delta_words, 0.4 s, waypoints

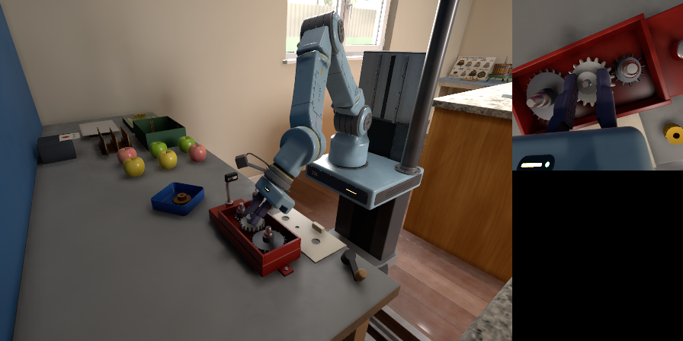R -15 352 526, -61 74 -27, -40 1 92, 22. Camera 1214, 0 42 91, 100 1 0

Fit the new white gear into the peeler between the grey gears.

R left 2 down 1 ccw 8 close 10
